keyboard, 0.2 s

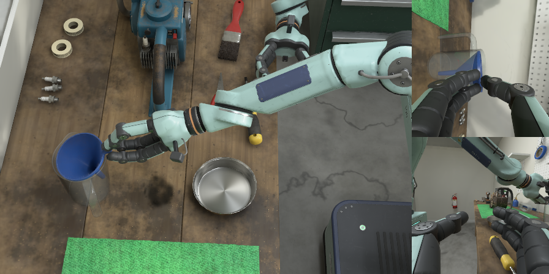R 185 1222 922, -13 -12 -98, -99 3 13, 45, tips 0 -35 177, 15 33 178, -15 33 178. L -205 1175 709, -94 32 -14, -31 -95 -10, 0, tips 0 11 176, 15 -9 177, -15 -9 177. Camera 1999, 0 85 53, 100 0 0

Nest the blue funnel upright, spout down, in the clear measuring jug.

L> r4 s1
